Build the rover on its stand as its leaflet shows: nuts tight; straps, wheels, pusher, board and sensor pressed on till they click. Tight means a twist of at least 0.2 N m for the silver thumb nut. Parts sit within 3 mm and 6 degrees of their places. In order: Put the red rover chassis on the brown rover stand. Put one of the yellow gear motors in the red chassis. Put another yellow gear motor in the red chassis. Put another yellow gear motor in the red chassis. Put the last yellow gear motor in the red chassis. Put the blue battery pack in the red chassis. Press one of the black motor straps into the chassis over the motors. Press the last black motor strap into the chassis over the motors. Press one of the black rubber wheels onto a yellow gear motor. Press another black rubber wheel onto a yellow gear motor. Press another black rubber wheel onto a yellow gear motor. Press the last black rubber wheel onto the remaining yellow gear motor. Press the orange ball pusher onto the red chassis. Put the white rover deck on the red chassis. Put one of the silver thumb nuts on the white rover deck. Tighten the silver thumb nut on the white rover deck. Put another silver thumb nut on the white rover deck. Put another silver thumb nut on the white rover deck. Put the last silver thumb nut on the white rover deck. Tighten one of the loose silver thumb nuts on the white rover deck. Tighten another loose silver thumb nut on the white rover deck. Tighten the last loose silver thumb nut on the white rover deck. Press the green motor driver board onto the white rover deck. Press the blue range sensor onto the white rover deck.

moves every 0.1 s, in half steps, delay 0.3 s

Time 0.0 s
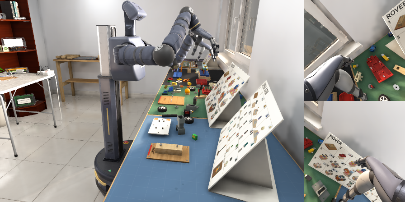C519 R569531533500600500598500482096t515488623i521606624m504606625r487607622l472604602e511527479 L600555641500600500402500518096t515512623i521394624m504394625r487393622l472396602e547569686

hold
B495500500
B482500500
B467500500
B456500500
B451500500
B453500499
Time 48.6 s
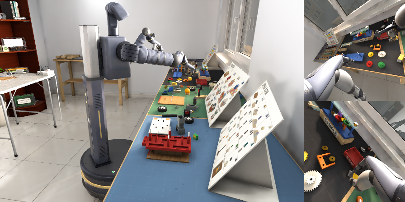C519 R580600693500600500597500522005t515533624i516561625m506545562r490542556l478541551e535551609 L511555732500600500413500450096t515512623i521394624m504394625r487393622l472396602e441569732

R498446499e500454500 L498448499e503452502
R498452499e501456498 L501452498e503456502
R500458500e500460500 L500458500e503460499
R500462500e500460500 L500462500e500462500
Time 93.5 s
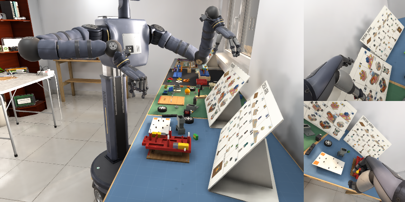C519 R483568467500600499594500467016t515525624i515569626m506544574r490540566l478539559e381518459 L591530520500600500435500576096t515512623i521394624m504394625r487393622l472396602e578544588

Li496500500m500547485r500538496l502520507
Li495500500m501555465r502563471l505552498
Lm502541453r502553450l507562471
Li498500500m502517465r502526452l505541452
Lm501505483r501504473l502514462
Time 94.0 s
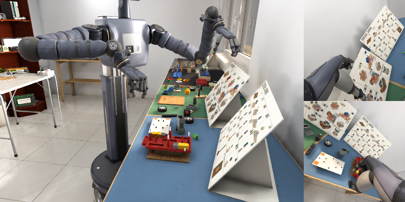C519 R483568467500600499594500467016t515525624i515569626m506544574r490540566l478539559e381518459 L591530520500600500435500576080t515512623i517394624m504439610r487434616l474420609e578544588

Ll500500483
hold
R493496489500502500500 L501500514501500498500t500492501i500508501m500500499r500500499l501499498e506496518
R481488470500508500500 L500500538504498498500t500488501i500511501e513488543
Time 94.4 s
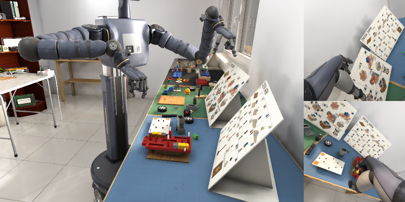C519 R483568467500600499594500467016t515525624i515569626m506544574r490540566l478539559e381518459 L591530520500600500434500576072t515512623i515395624m506456575r490460567l478462562e578544588

R468486450500514500500 L500508566505496496500t500487501i500513501e518482581
R455496432500518500500 L499522589509494494500t500487500i500513500l500500499e517476621
R449504422500520500500 L498534602511494493500t500487500i500514500e508470643
R447506418500522500500 L500540603510494495500t500487500i500513500e491472640
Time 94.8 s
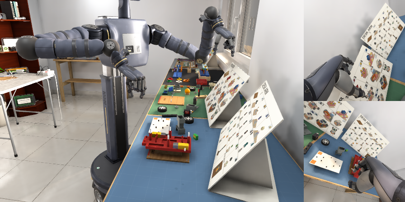C519 R479566461500600500592500462016t515525624i515569626m506544574r490540566l478539559e377516461 L591531528502600502433500575055t515501624i516406625m506456574r490460566l479461560e580542598

R453506427500520500500 L500538599509494494500t500488500i500513500e476484631
R465504443500516500500 L501536594509494494500t500490500i500511500e467476623
R475504461500510500500 L502532585509494496500t500491500i500505500e464466612
R486502480 L505526569509496496500t500502500e466460590
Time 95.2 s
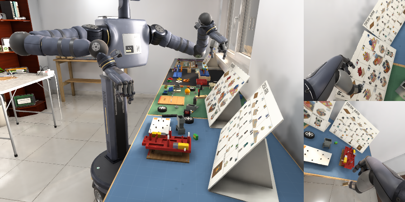C519 R469567444500600500585500448016t515525624i515569626m506544574r490540566l478539559e368513467 L592539551508599510430498571031t515486624i516423625m506456574r490460566l479461560e579536629

L506522555507498497500t501492498i501511498m500500499r500500498l500500499e466466571
R501500498 L506520548507498497500t500498500i500502500m500500501r500500499l501500500e468498548
L507522554507496497500t500490499i500507499m500500499r500500499l500500499
L513530574508494495500t499501501i499495501
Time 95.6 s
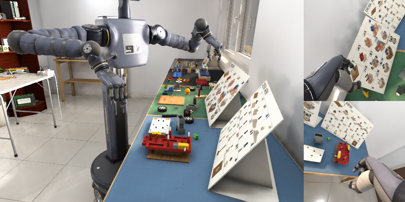C519 R465568439500600500583500444016t515525624i515569626m506544574r490540566l478539559e366512468 L592544565511598515428497569023t515480624i516428625m506457574r490460566l479461559e573530646

L518538593510494495500m500500501r500500501l500500501
L521540600513494494500m500500501
L526538598513494494500
L530538593513494494500
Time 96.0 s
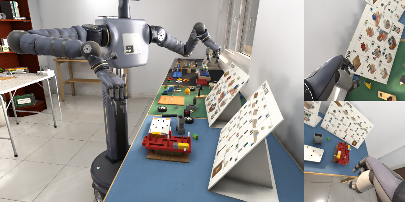C519 R465568438500600500583500444016t515525624i515569626m506544574r490540566l478539559e366512468 L595550579513597520426496567015t515474624i516432625m506457573r490460565l478461559e564539654

L534538589513494494500
L538536587511494493500
L541536586510494495500
L542536584510494495500
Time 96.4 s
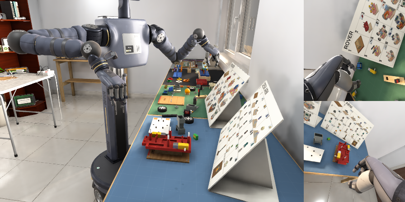C519 R465568439500600500583500444016t515525624i515569626m506544574r490540566l478539559e366512468 L602559603517594530422494563019t515477625i515430625m506457574r490460566l479461560e543556661

L544534581510494495500
L544534581510494495500
L545534579510494495500
L545534579510494495500e481496512
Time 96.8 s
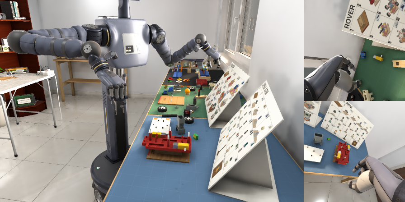C519 R465568439500600500583500444016t515525624i515569626m506544574r490540566l478539559e366512468 L610565620518591536420493559019t515477625i515430625m506457574r490460566l479461560e534559663

L545534579510496495500
L546536578510496495500
L548540567508496495500
L551548547503496495500
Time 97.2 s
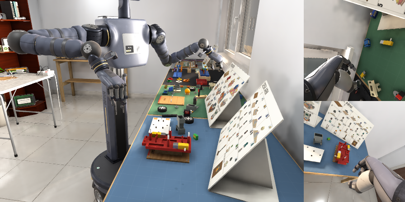C519 R465568439500600500583500444016t515525624i515569626m506544574r490540566l478539559e366512468 L622574640520587545417491555019t515477625i515430625m506457574r490460566l479461560e529559666

L552554527497498493500
L551556513495500492500
L552556504494500494500
L551556501494500494500
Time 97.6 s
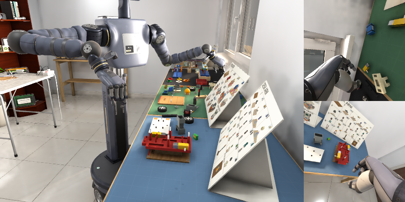C519 R465568439500600500583500444016t515525624i515569626m506544574r490540566l478539559e366512468 L631582651521585548415492552019t515477625i515430625m506457574r490460566l479461560e529559665

L547556500494500494500
L536554499494500494500
L523546497
L509526496
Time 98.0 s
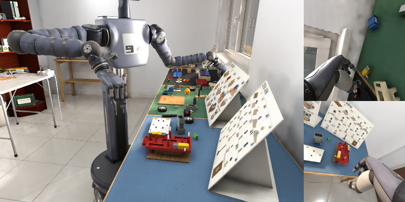C519 R465568439500600500583500444016t515525624i515569626m506544574r490540566l478539559e366512468 L644597653524586544415497552019t515477625i515430625m506457574r490460566l479461560e535562660

hold
L501500498
hold
hold
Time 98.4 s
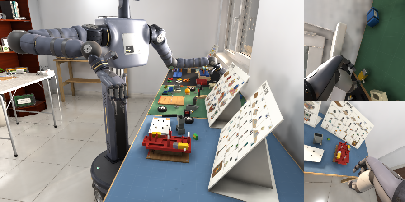C519 R465568439500600500583500444016t515525624i515569626m506544574r490540566l478539559e366512468 L647603652526587543415500552019t515477625i515430625m506457574r490460566l479461560e537563658

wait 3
L498514496
L499530494
L499538494498502499500
L499534497
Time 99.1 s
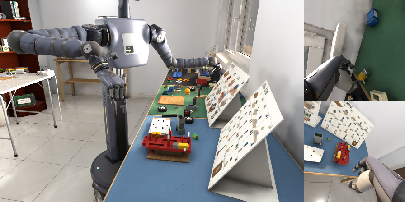C519 R465568439500600500583500444016t515525624i515569626m506544574r490540566l478539559e366512468 L647603652526587543415500552019t515477625i515430625m506457574r490460566l479461560e537563658

L500522500500500500500
hold
hold
hold
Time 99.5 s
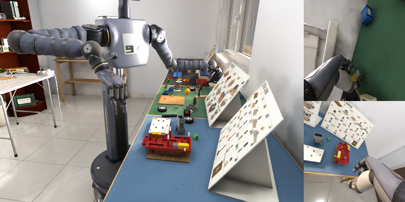C519 R465568439500600500583500444016t515525624i515569626m506544574r490540566l478539559e366512468 L647611651526587542415500553019t515477625i515430625m506457574r490460566l479461560e536566656

Lt500493500i499505500
hold
Lt500494500i500505500
Lt500495500i501506500
Lt500496500i501506500
Lt500495500i500506500
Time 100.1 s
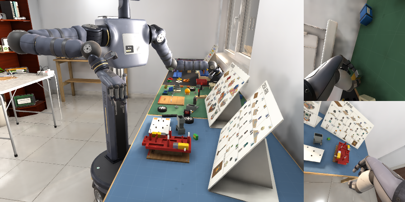C519 R465568439500600500583500444016t515525624i515569626m506544574r490540566l478539559e366512468 L647611651526587542415500552011t515471625i515433626m506457574r490460566l479461560e536566656

Lt501493498i501507498l500500499
Lt502481493i503519493m500500497r500500497l500500498
Lt504469486i506529486l501500497
Lt504467484i506531484m500500497r500500497
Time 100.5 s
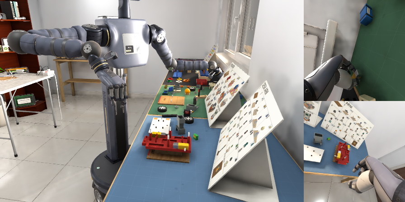C519 R465568439500600500583500444016t515525624i515569626m506544574r490540566l478539559e366512468 L647611651526587542415500553007t515469625i515437626m506457574r490460566l479461560e536566656

Lt504467485i507532484m500500497r500500497l501499497
Lm500500497r500500497
L500498500m500500497r500500497l501500498
Lm500500497r500500497l500500498
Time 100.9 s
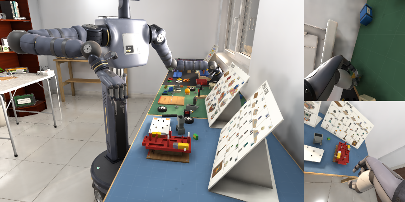C519 R465568439500600500583500444016t515525624i515569626m506544574r490540566l478539559e366512468 L647611651526587542415500553004t515467624i515439625m506456572r490460563l479461557e536566656

L500494500
L500492500m500500497r500499497l500500498
L500482500
L499466502m500500497l500499498
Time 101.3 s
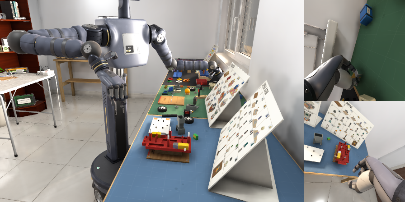C519 R465568439500600500583500444016t515525624i515569626m506544574r490540566l478539559e366512468 L647611651526587542415500552004t515467624i515439625m506456567r490460559l479460554e536566656

L500456500
L500454500m500499498r499499499
L498466499
L500484500r500499499l500499499
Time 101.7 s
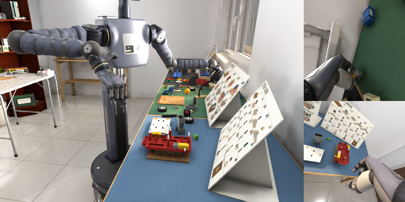C519 R465568439500600500583500444016t515525624i515569626m506544574r490540566l478539559e366512468 L647607652526587542415500552004t515467624i515439625m507456565r490459557l479460552e536564657

hold
hold
hold
hold
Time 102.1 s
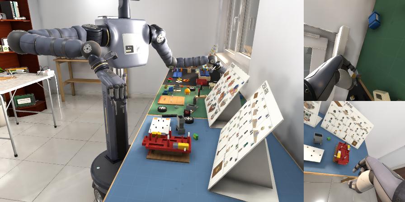C519 R465568439500600500583500444016t515525624i515569626m506544574r490540566l478539559e366512468 L647599651526587542415500553005t515467624i515439625m507455563r490458556l478459551e537563659

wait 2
Le499510490
Le499528471
Le499540455
Le503540450
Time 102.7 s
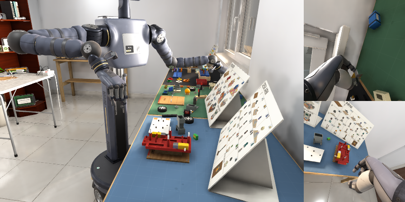C519 R465568439500600500583500444016t515525624i515569626m506544574r490540566l478539559e366512468 L647599651526587542415500552005t515467624i515439625m507455563r490458556l478458551e537563658

Le505538447
Le505530454
hold
hold
